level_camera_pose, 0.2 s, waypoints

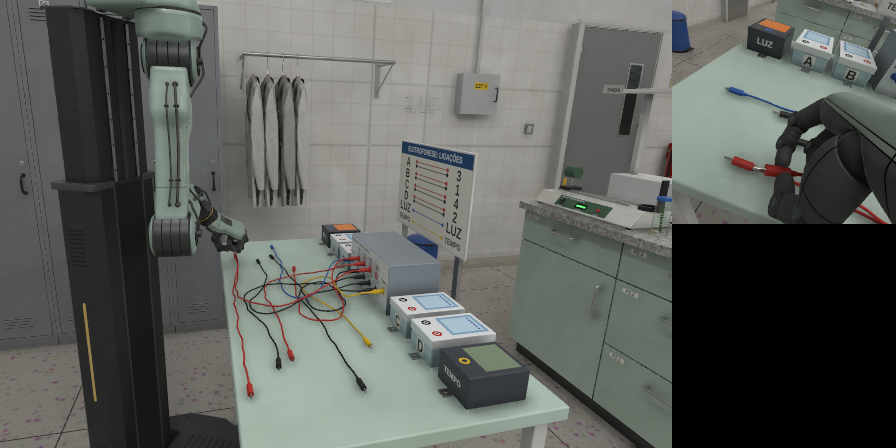R -338 486 1452, -9 93 35, 97 0 25, 0, tips 21 43 129, 31 65 130, 8 54 77, -13 50 69. Base. Camera 528, 1 25 97, 100 -3 0
R415621613491593535597500525000t500500500i500500500m500500500r500500500 B500500500

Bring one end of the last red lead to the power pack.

R422612610493592538599501515000t502509495i496493496m500500499r500500499
